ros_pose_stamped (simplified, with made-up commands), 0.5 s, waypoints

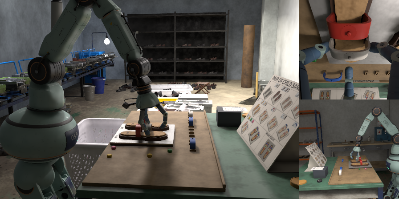R 460 -75 931, 23 0 -97, 47 87 11, 68, tips 0 -46 146, 39 25 145, -30 17 145. Base. Camera 593 -1249 1299, -12 97 -21, 99 12 -1
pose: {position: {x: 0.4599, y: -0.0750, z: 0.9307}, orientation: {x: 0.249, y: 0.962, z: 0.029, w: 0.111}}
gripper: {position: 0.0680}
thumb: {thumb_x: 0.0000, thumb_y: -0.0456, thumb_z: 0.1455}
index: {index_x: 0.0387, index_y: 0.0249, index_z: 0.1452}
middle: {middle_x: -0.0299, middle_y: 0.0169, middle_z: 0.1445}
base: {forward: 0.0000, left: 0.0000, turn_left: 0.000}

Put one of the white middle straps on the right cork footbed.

pose: {position: {x: 0.4602, y: -0.0748, z: 0.9243}, orientation: {x: 0.245, y: 0.963, z: 0.029, w: 0.111}}
gripper: {position: 0.0533}
thumb: {thumb_x: 0.0000, thumb_y: -0.0385, thumb_z: 0.1442}
index: {index_x: 0.0335, index_y: 0.0164, index_z: 0.1437}
middle: {middle_x: -0.0297, middle_y: 0.0167, middle_z: 0.1445}
base: {forward: 0.0000, left: -0.0001, turn_left: 0.000}
